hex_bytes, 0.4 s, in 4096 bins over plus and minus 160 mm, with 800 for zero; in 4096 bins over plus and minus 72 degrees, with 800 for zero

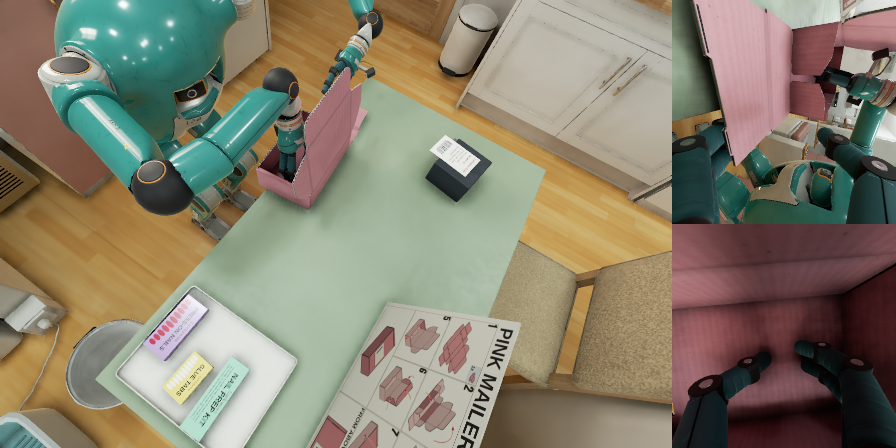R -18 697 483, 19 96 -18, -50 -6 -87, 28, tips 0 -22 144, 12 19 145, -12 26 145. L 49 672 728, -47 45 -76, -25 -89 -38, 73, tips 0 46 145, 12 -44 146, -12 -44 147. Base. Camera 717, 9 90 43, 99 -10 0

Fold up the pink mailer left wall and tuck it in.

800800800800800800E5A80080080080080080080080080092BAA18518008387D46B1800800800800800800800800800800800800
